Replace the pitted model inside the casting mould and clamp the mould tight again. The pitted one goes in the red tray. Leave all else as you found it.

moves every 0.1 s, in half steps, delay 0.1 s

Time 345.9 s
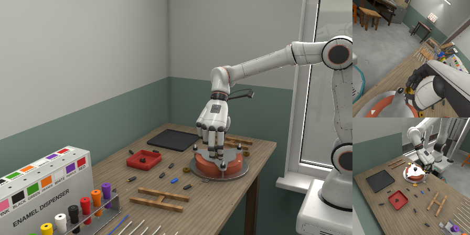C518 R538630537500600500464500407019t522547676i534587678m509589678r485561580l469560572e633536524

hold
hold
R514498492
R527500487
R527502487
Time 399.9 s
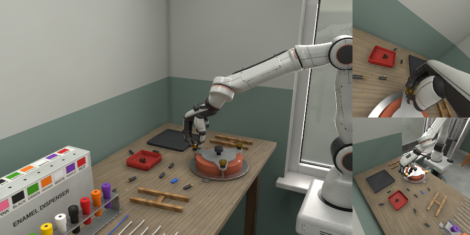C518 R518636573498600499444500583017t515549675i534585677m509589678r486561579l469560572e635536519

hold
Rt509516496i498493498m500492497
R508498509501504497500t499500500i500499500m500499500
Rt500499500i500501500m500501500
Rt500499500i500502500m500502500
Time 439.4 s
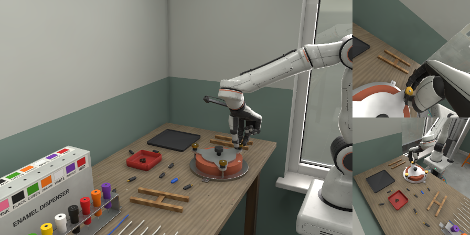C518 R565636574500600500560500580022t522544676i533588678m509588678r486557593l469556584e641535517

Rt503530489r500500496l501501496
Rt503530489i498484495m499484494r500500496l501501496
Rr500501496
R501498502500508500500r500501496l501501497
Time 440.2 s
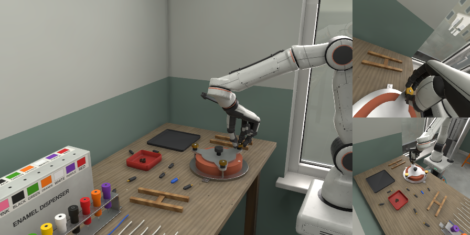C518 R565636574500600501593500537017t516547675i534584677m508587678r486558583l469558575e627538523

R502498499497612499500t509525491i497490496m500485493r500501497
R503500498497612499500t513528490i497489496m499481491r499502498
R502500496497612499500t517528491m498479491l500501499
R501498502498612501500t518527491i496486495m499482492r499502499
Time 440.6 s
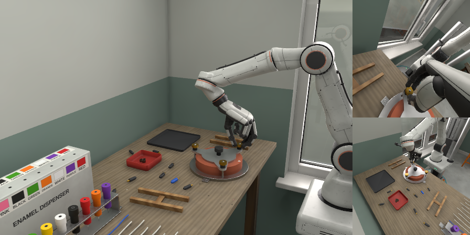C518 R565636574501600501590500456015t511549674i535586677m508585677r486560580l469559572e617543533

R502498503499612503500t519527491i495484494m499485493r500502499
R502498499499606503500
R505498504499566503500t518527490i496483494m499487494
Ri496481493m500491496
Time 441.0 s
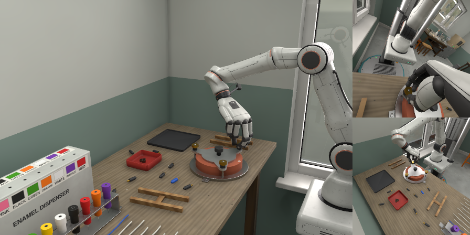C518 R565636574502600500541499409013t511550674i534587678m508582676r486561579l469560572e621543539

R505498504500504504500t523527490
hold
Rt517520494i496485495m500493497
Rt506507499i498495499m500498499
Rt500499500i500501500m500501500
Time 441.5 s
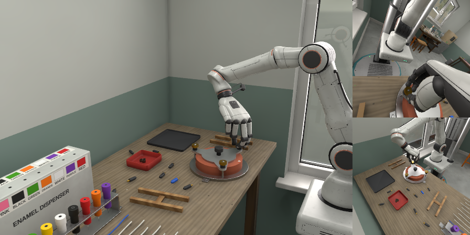C518 R565636574501600499539499408013t511550674i534588678m508582676r486561579l469560572e621543539

Rt500499500m500501500
Rt501498500i500501500m500501500
Rt501497500i500501500m500502500
Rt503493501i500505500m500506500r500499502l500499502
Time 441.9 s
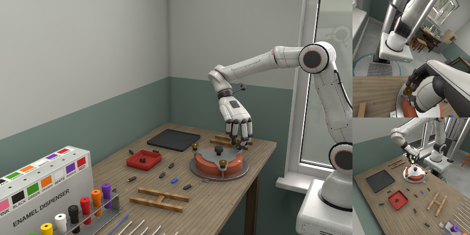C518 R565636574500600499539499408019t510548674i535590678m508585676r486561579l469560572e622543539

Rt508490501i499507499m500510500l501496504
Rt509492502m501511501r500497509l501497507
Ri499501500m501506502r500498506l502496506
R502498499t504499501m501501501r500496506l501499507
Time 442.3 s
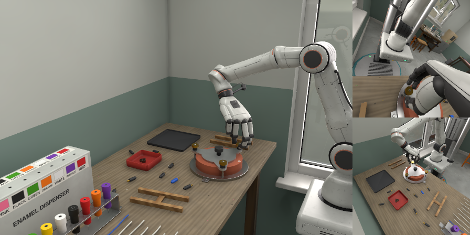C518 R565636575500600500539500408037t519538676i534597678m509596677r486558586l469556578e622543539

Rr500498505l501500505
Rm500499500l500501504
Rr500500503
Rr500501502l500500502
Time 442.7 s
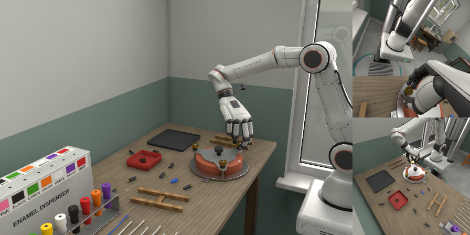C518 R565636575500600500539500408036t521538676i534595678m509595678r486556592l469556584e622543539

Rr500501502l501500501
Rr500501502
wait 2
R502500499500464500500
R502500499500428500500
R498500497500412500500
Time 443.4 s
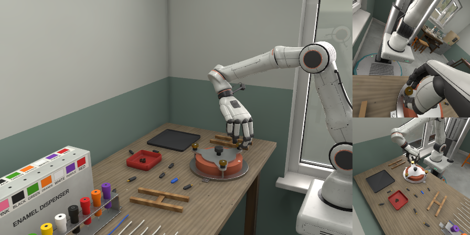C518 R565636575500600500555500416036t521538676i534595678m509595678r486557594l470556585e619543538

R499498498500412500500
R501498497502412499500
R501498497502412499500
R501498497502412499500
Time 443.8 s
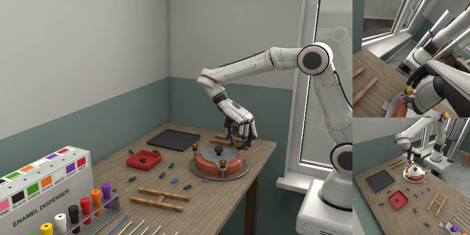C518 R565636574499600499591501460036t521538676i534595678m509595678r486557594l470556585e618542533

R502498499502420499500
R502498499502450499500
R502498499
hold
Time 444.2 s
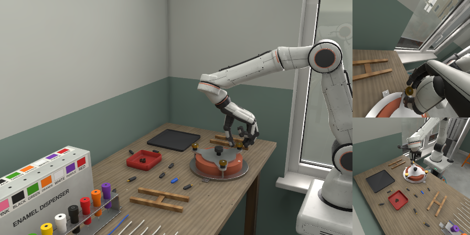C518 R565636574500600500599500514036t521538676i534595678m509595678r486557594l470556585e623539526

R503500501500500500500
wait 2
Rt500501500i500497500m500497500
Rt500504500i500495500m500495500
Ri500495500m500495500
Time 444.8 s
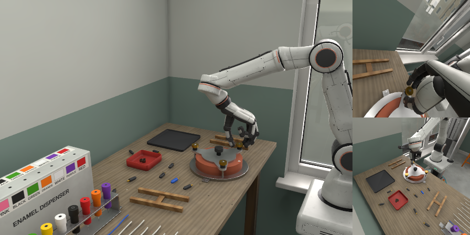C518 R565636574500600500599500514034t521539676i534594678m509594678r486557594l470556585e623539526

Ri500495500m500495500
Rt500503500i500495500m500495500
Ri500494500m500495500
Rt500503501i500499500m500500499
